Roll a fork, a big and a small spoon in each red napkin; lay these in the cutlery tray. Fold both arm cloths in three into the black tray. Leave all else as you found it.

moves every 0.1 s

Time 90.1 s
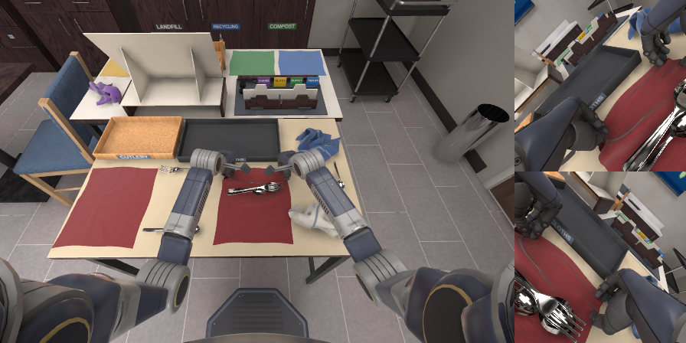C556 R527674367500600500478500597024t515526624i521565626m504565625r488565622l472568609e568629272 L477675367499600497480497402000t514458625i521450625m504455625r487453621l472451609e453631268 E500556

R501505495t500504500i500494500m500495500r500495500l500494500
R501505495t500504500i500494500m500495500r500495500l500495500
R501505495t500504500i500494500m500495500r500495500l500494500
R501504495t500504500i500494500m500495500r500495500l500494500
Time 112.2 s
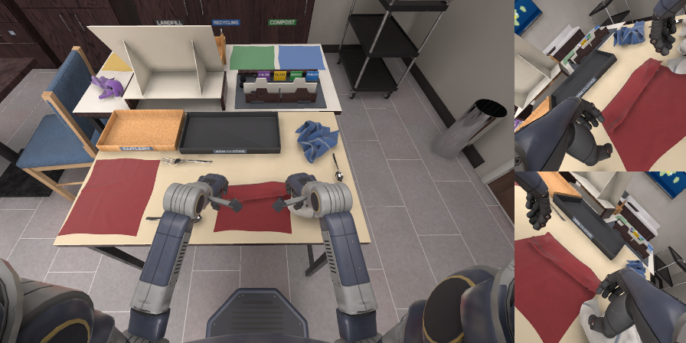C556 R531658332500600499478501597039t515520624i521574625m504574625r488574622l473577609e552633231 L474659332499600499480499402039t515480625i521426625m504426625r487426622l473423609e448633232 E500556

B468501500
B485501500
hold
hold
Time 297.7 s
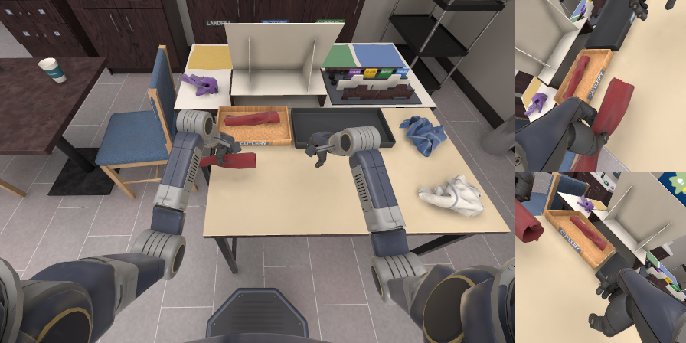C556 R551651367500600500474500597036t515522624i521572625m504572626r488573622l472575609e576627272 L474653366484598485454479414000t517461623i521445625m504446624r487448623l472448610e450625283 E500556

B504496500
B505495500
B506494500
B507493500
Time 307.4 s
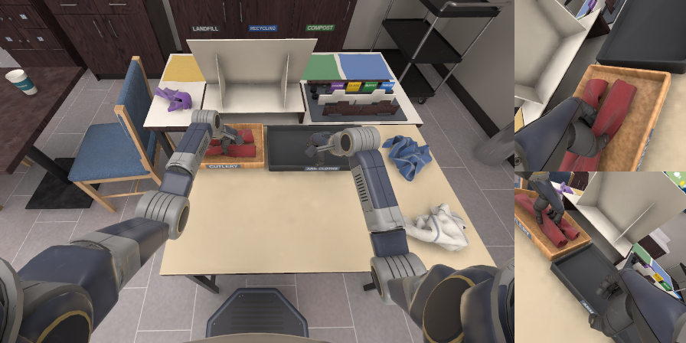C556 R551651367500600500474500597036t515522624i521572625m504572626r488573622l472575609e576627271 L473672392484598491454485413016t516468624i521437626m504436625r487436622l472437610e453613299 E500556

L499498498t499521500i500480499r501487500l500484500
Lt500510500i500491500m500492500r500492499l501489500
Lt500502500i500499500
Lt500499500
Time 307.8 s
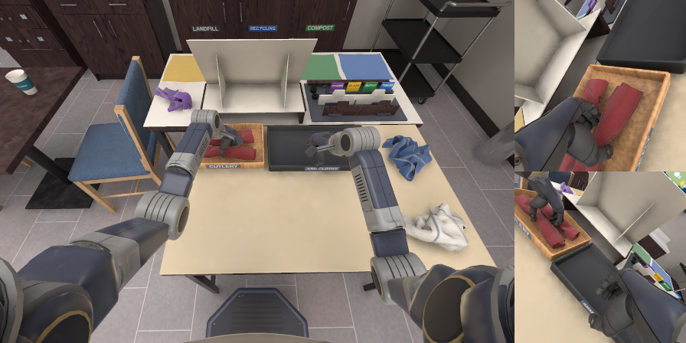C556 R551651367500600500474500597036t515522624i521572625m504572626r488573622l472575609e576627271 L473672392484598491454485413043t515482625i521424625m504425626r487425621l473423610e453613299 E500556

Lr500499500
hold
L500497499
L500494499
L500491498
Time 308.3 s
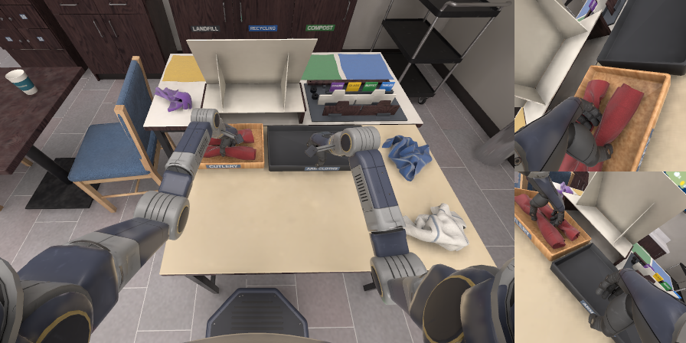C556 R551651367500600500474500597036t515522624i521572625m504572626r488573622l472575609e576627271 L473670392484598491454485413042t515482624i521425625m504425626r487424621l473423610e453613299 E500556

L499489498
L499487498
L499486498t500501500r500499500l500499499
L500486498
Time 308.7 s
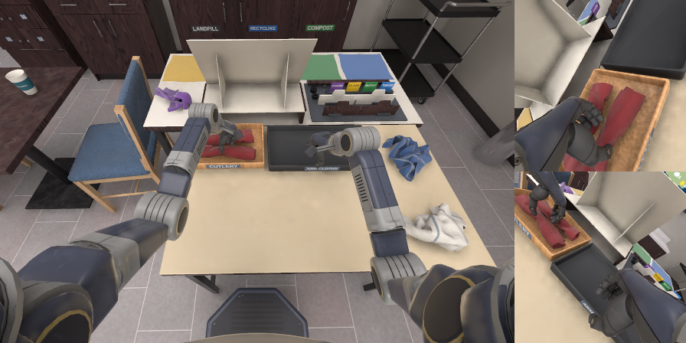C556 R551651367500600500474500597036t515522624i521572625m504572626r488573622l472575609e576627271 L473665392484598491454485413042t515482624i521425625m504425626r487424621l473422609e452613299 E500556

L499486497501499500500l500499500
L497484495501498499500
L495484491501498498500
L491482485503496496500
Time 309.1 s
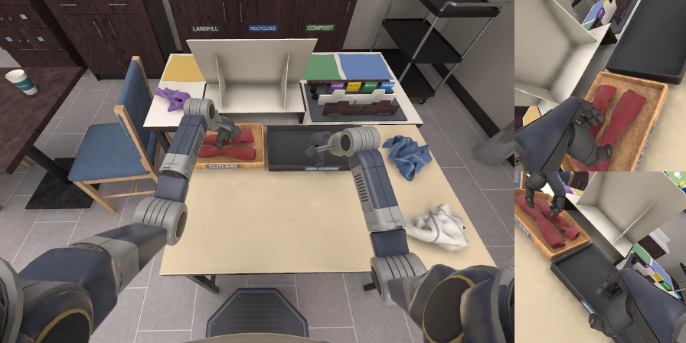C556 R551651367500600500474500597036t515522624i521572625m504572626r488573622l472575609e576627271 L472658390486599493456488411043t515482624i521425625m504425626r487424621l472421609e451615297 E500556

L487481481504494494500
L485481478504493493500
L484481477504493494500
L484483475503493495500
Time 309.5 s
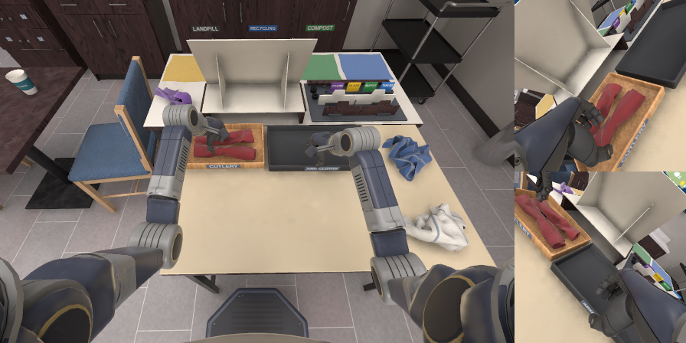C556 R551651367500600500474500597036t515522624i521572625m504572626r488573622l472575609e576627271 L467651382495600498464497407043t515482624i521425625m504425626r487424621l472422609e449623286 E500556

L483486474502494496500t500499500
L481490471501494497500
L479493468500495499500i500501500m500501500r500501500l500501500
L478494467500495500500
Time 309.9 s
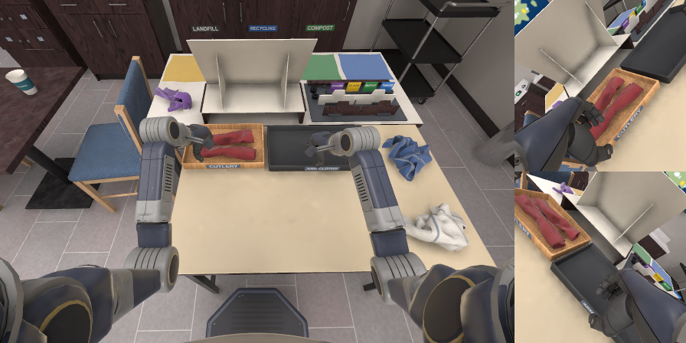C556 R551651367500600500474500597036t515522624i521572625m504572626r488573622l472575609e576627272 L457646368500600501473501404042t515482624i521425625m504425625r487424621l473422609e447628275 E500556

L478494467500495500500t500499500l500501500
L479495469499495500500r500501500l500501500
L481496472499496500500
L486497478499497500500
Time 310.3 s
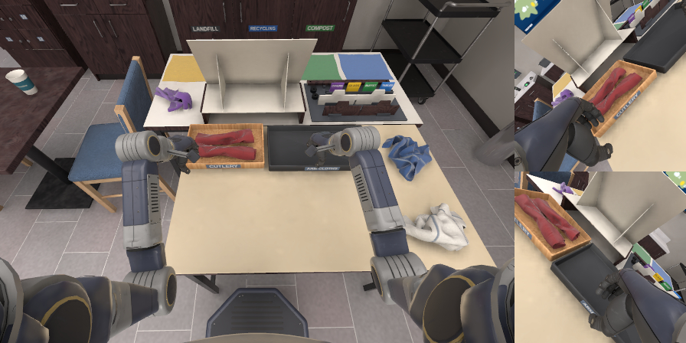C556 R551651367500600500474500597036t515522624i521572625m504572626r488573622l472575609e576627272 L449644355500600501480501402040t515481624i521425625m504426625r487425621l472423609e447632265 E500556

L491498486500498500500
L496499493500499500500
hold
hold
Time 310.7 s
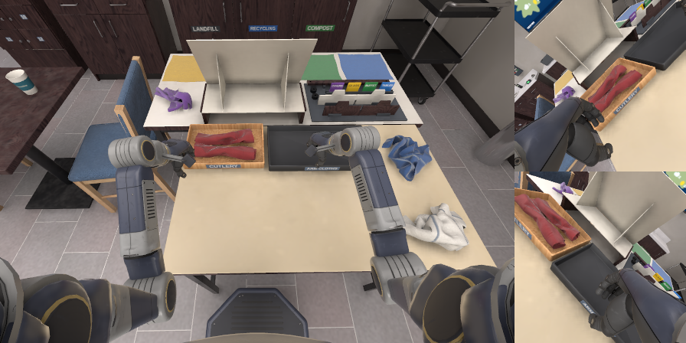C556 R551651367500600500474500597036t515522624i521572625m504572626r488573622l472575609e576627272 L447644353500600500481500402040t515481624i521425625m504426625r487425621l472423609e448632262 E500556

hold
hold
hold
B499495500
B498487500
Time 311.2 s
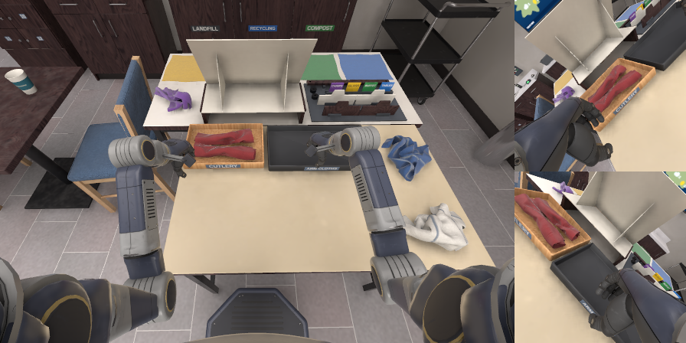C556 R551651367500600500474500597036t515522624i521572625m504572626r488573622l472575609e577627272 L448644353500600500481500402040t515481624i521425625m504426625r487425621l472423609e448632262 E500556

B496477500
B494468501
B493459501
B492452501
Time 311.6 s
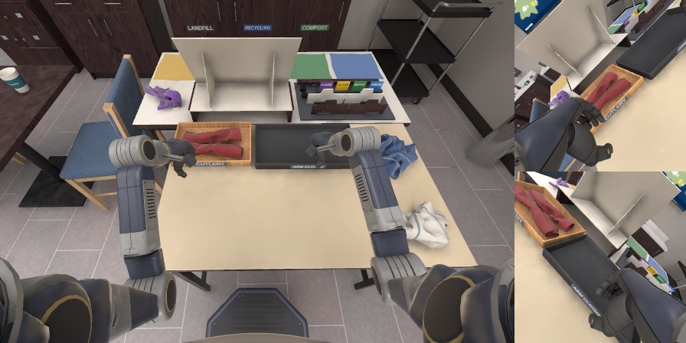C556 R551651367500600500474500597036t515522624i521572625m504572626r488573622l472575609e574627272 L448644353500600500481500402040t515481624i521425625m504426625r487425621l472423609e446632263 E500556

L501499499 B490446501
B489441501
B489438501
B489436501
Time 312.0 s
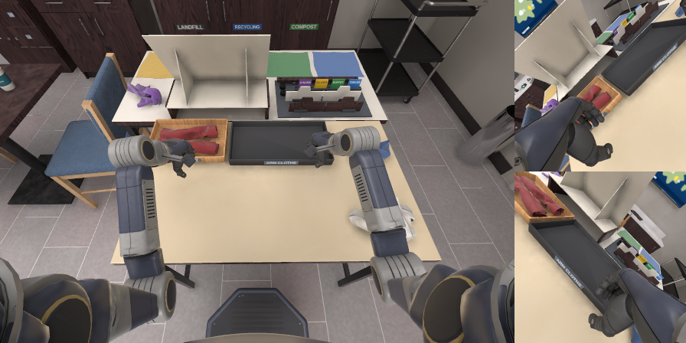C556 R551651367500600500474500597036t515522624i521572625m504572626r488573622l472575609e573627272 L447644353500600500481500402040t515481624i521425625m504426625r487425621l472423609e444632263 E500556

B488435501
B488435501
B489437501
B489441501
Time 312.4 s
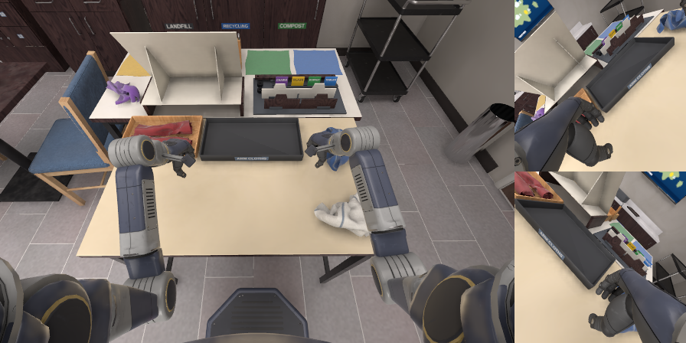C556 R550651367500600500474500597036t515522624i521572625m504572626r488573622l472575609e572627273 L447643353500600500481500402040t515481624i521425625m504426625r487425621l472423609e444632263 E500556

B490446500
B491452500
B493459501
B494467501
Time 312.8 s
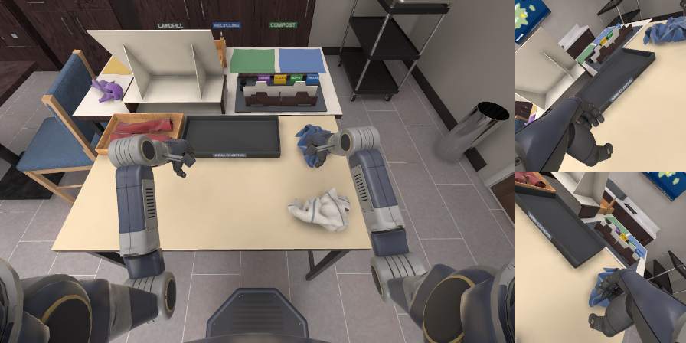C556 R550651367499600500474500597036t515521624i521572625m504572626r488573622l472575609e573627272 L447643353500600500481500402040t515481624i521425625m504426625r487425621l472423609e445632263 E500556

B496475500
B497485500
B499494500
hold
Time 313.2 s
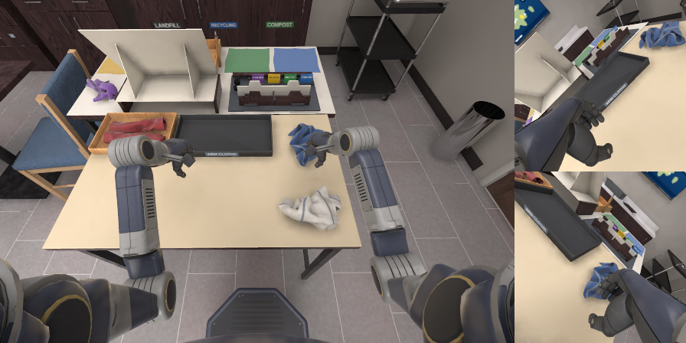C556 R550651367500600500474500597036t515521624i521572625m504572626r488573622l472575609e575627272 L447643353500600500481500402040t515481624i521425625m504426625r487425621l472423609e446632263 E500556

hold
hold
hold
hold
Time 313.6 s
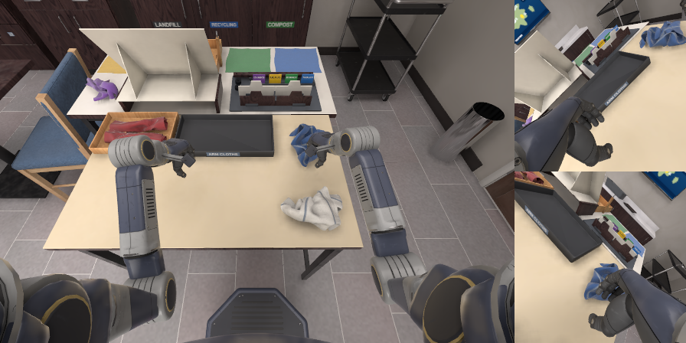C556 R551651367500600500474500597036t515521624i521572625m504572626r488573622l472575609e576627272 L447644353500600500481500402040t515481624i521425625m504426625r487425621l472423609e448632262 E500556

R505499499500501500500 L507499498
R510498499t500499500r500501500 L513500498500499500500
R518497500500503500500 L525501497
R526496500500504500500i500501500m500501500l500501500 L536502496500499500500
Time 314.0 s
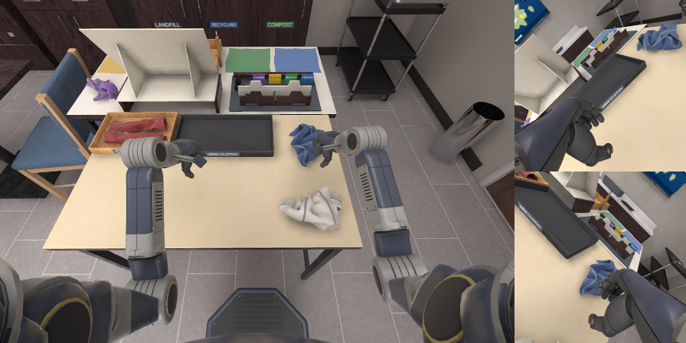C556 R555651367500600500476500597036t515521624i521572625m504572626r487573622l472575609e577627271 L453644352500600500482500402040t515481624i521425625m504426625r487425621l472423609e449632261 E500556

R532496500500505500500 L543503495500498500500
R535495500500506500500 L547502495500498500500i500501500r500501500l500501500
R535495500501506500500 L548502495500498500500t500499500m500501500
R534495501501506500500 L547503495500498500500
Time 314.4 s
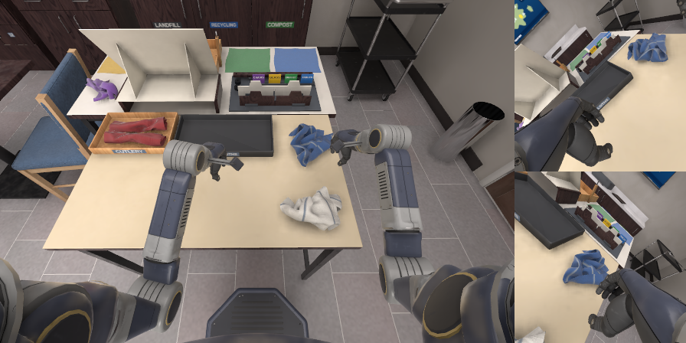C556 R571649368499600500485500599038t515521624i521573625m504573626r487574622l472575609e579626271 L475645351500600500485500401039t515481624i521426625m504426625r487426621l472424609e450633261 E500556

R530495501500505500500 L547504494500498500500
R526496500500504499500 L546505494500497500500
R520497499500504499500 L545507493500496500500
R514497499500504500500 L545508491500496499500
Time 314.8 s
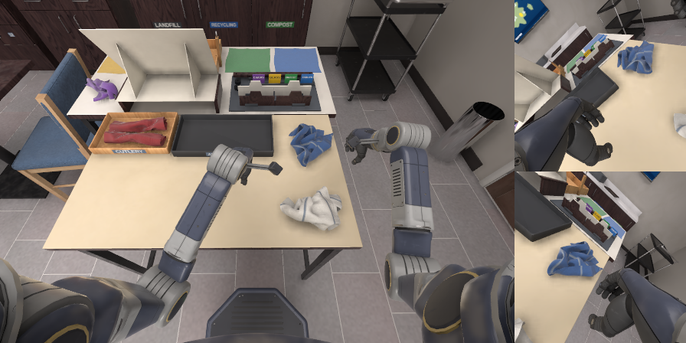C556 R582647368500600500492500600038t515521624i521573625m504573626r487574622l472575609e581625271 L496648348499600500490500400039t515480624i521426625m504426625r487426621l472424609e453632264 E500556

R510497499500503500500 L545510490500496499500
R508497499500503500500 L545511490500496500500
R507498499500503500500 L545511490499496500500
R507498499500503500500 L544511491499495499500
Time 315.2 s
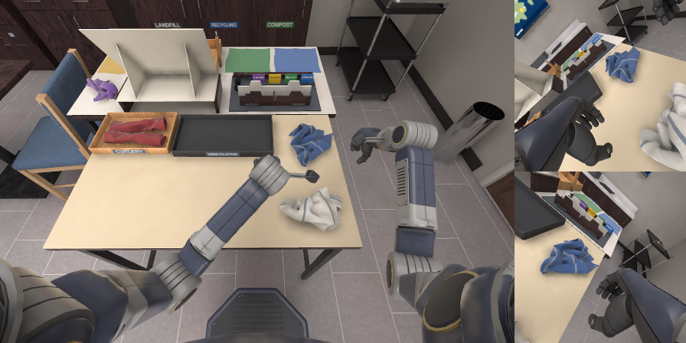C556 R586647369499600500496500600038t515521624i521573625m504573626r487574622l472575609e582625271 L516653344499600499496499400039t515480624i521426625m504426625r487426621l472424609e458630269 E500556

R507498499 L539513491500496499500
R506498499500502499500 L532515492500497500500
L522516494500498500500
R500498499500501500500 L513517496
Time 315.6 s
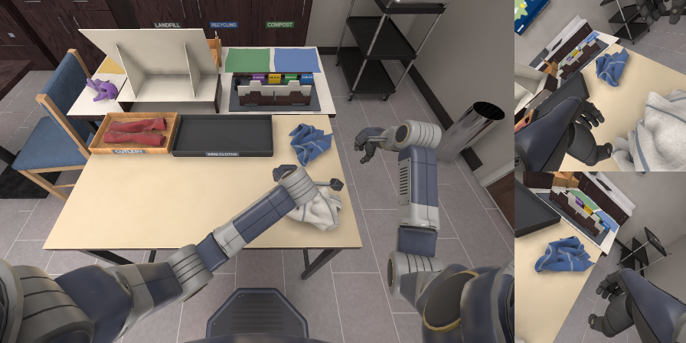C556 R588646369500600500499500600038t515521624i521573625m504573626r487574622l472575609e582625271 L528659342499600498501498400039t515480624i521426625m504426625r487426621l472424609e465628273 E500556

L506514497
L502509498
L500504499
hold
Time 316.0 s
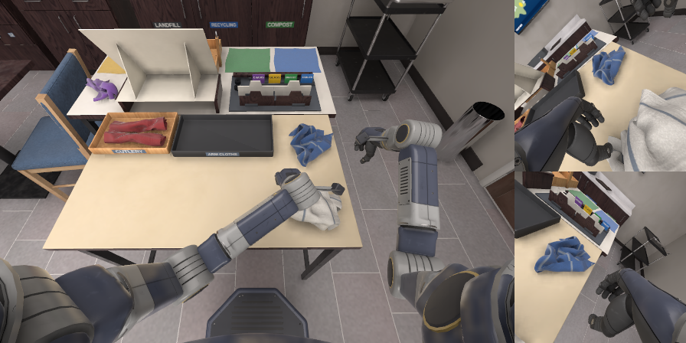C556 R588646369500600500499500600038t515521624i521573625m504573626r487574622l472575609e582625272 L530664342500600499501499400039t515480624i521426625m504426625r487426621l472424609e465628273 E500556

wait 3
R498499499 L498499499
R497499499 L497499499
hold
hold
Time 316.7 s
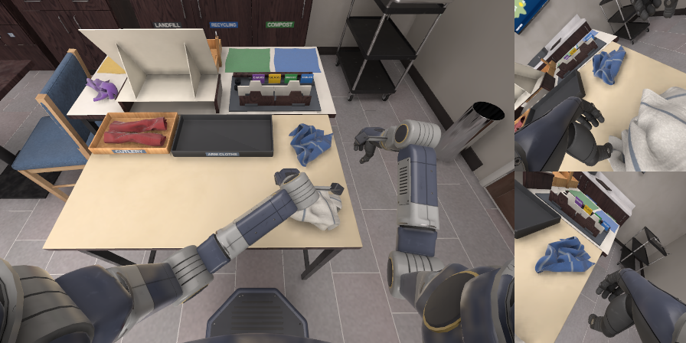C556 R587646369500600500499500600038t515521624i521573625m504573626r487574622l472575609e582625272 L530664342500600498501498400039t515480624i521426625m504426625r487426621l472424609e465628273 E500556

hold
L499501499
L499504500
L499508500
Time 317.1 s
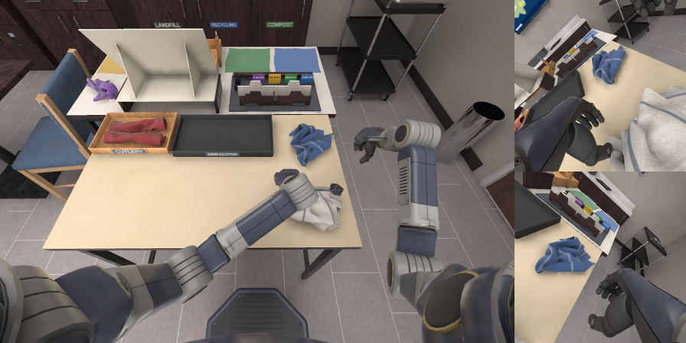C556 R587646369500600500499500600038t515521624i521573625m504573626r487574622l472575609e582625272 L530665342500600498501498400039t515480624i521426625m504426625r487426621l472424609e465628273 E500556

L499510499
L499512499
L499513499
L499513500
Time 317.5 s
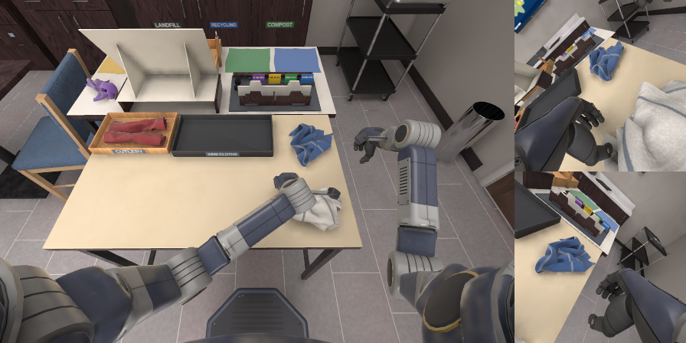C556 R587646369500600500499500600038t515521624i521573625m504573626r487574622l472575609e582625272 L530671342499600498501498400039t515480624i521426625m504426625r487426621l472424609e464628272 E500556

L499512499
L499509499501499499500
L499505499
L499502499500500500500
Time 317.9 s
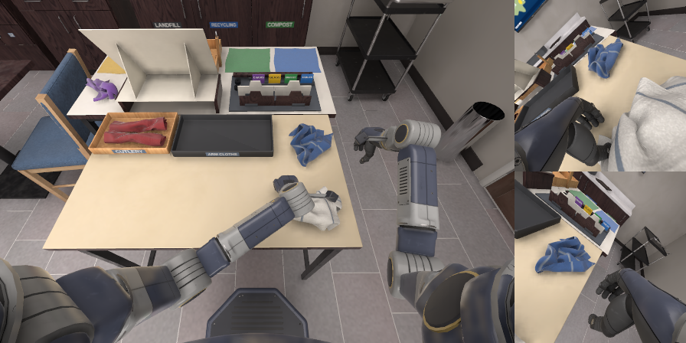C556 R587646369500600500499500600038t515521624i521573625m504573626r487574622l472575609e582625272 L530674342500600499501499400039t515480624i521426625m504426625r487426621l472424609e464628271 E500556

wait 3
Lt499500500
hold
L499501499
L499502499
L498502499
L498503499
hold
hold
Lt500495500i500505500m500505500r500505500l500504500
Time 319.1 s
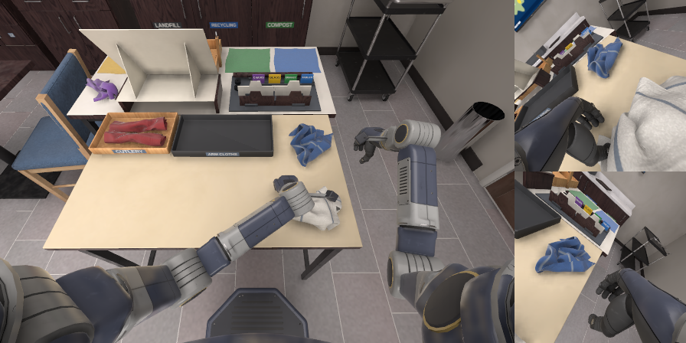C556 R587646369500600500499500600038t515521624i521573625m504573626r487574622l472575609e582625272 L530674342500600499501499400039t515480624i521426625m504426625r487426621l472424609e464628272 E500556

L498503497
L498503496i500505500m500505500r500505500l500504500
L498503496t500495500i500505500m500505500r500505500l500505500
L498503497t500496500i500505500m500505500r500505500l500505500
